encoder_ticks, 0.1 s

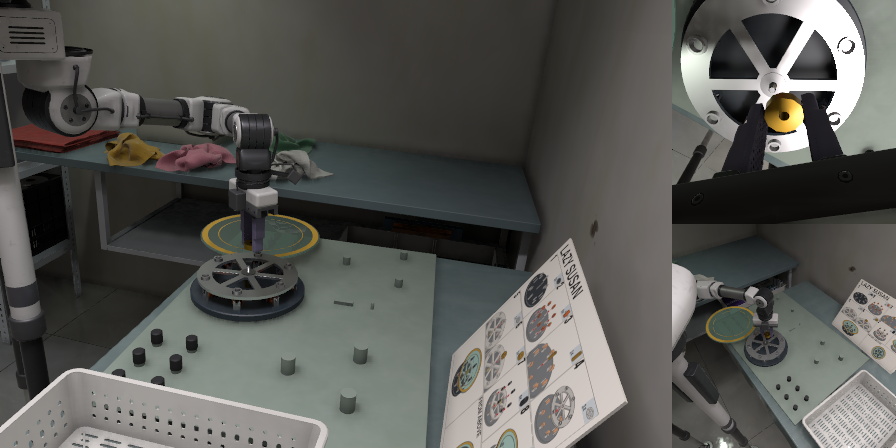R joints -19 82 88 127 96 97 -110, 516 -271 135, 0 0 -100, 5 -100 0, 31. Torso joints 640. Base. Camera 39 -1178 579, 56 74 -36, 81 -58 7
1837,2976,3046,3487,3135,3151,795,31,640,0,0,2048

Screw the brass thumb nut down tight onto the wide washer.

1814,2970,3062,3502,3146,3146,802,0,640,0,0,2048
